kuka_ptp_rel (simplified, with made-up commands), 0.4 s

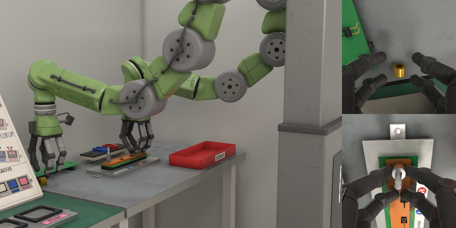R joints -19 -5 43 66 132 131 -29, 485 -62 48, 0 0 -100, -100 0 0, 13, tips 19 -15 147, 18 15 147, -18 9 145, -18 -8 144. L joints 8 18 15 72 131 133 110, 557 260 48, 0 -1 -100, -97 23 0, 34, tips 19 25 146, 18 -25 146, -18 -25 147, -18 25 147. Torso joints 750. Base. Camera -468 1256 407, 52 -84 -15, -85 -53 0

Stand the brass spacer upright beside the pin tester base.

R: PTP_REL {A1 0.01, A2 0.06, A3 -0.04, A4 -0.06, A5 0.02, A6 -0.03, A7 0.01}
R: GRIP(0.0)
R: SET_index({index_x 0.0, index_y -0.1, index_z -1.0})
L: PTP_REL {A1 0.04, A2 0.50, A3 -2.31, A4 -0.51, A5 2.76, A6 -4.43, A7 3.96}
L: GRIP(33.7)
